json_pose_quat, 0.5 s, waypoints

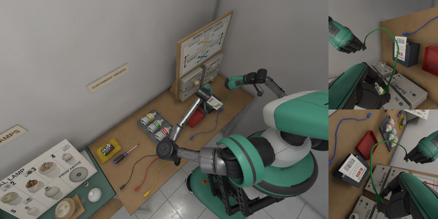R 499 -105 244, 70 -16 -70, 1 98 -21, 1, tips 14 36 125, 16 58 127, 7 45 66, -10 42 60, -21 41 54. L 500 108 251, 71 17 -69, -3 98 21, 1, tips 16 -35 124, 16 -57 126, 7 -45 62, -10 -43 56, -22 -42 51. Base. Camera -44 505 1053, 53 -15 -84, -34 -94 -4
{"right": {"position": [0.499, -0.105, 0.244], "rotation": [0.377, -0.036, 0.920, -0.100], "gripper": 0.001, "thumb": [0.014, 0.036, 0.125], "index": [0.016, 0.058, 0.127], "middle": [0.007, 0.045, 0.066], "ring": [-0.010, 0.042, 0.060], "little": [-0.021, 0.041, 0.054]}, "left": {"position": [0.500, 0.108, 0.251], "rotation": [0.382, 0.027, 0.918, 0.102], "gripper": 0.001, "thumb": [0.016, -0.035, 0.124], "index": [0.016, -0.057, 0.126], "middle": [0.007, -0.045, 0.062], "ring": [-0.010, -0.043, 0.056], "little": [-0.022, -0.042, 0.051]}, "base": [0.000, 0.000, 0.000]}

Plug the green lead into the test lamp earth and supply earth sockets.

{"right": {"position": [0.555, -0.106, 0.183], "rotation": [0.365, -0.128, 0.919, -0.077], "gripper": 0.000, "thumb": [0.015, 0.043, 0.123], "index": [0.018, 0.050, 0.125], "little": [-0.021, 0.041, 0.053]}, "left": {"position": [0.511, 0.097, 0.229], "rotation": [0.368, -0.010, 0.924, 0.102], "gripper": 0.000, "thumb": [0.018, -0.048, 0.120], "index": [0.018, -0.045, 0.121], "little": [-0.022, -0.042, 0.050]}}
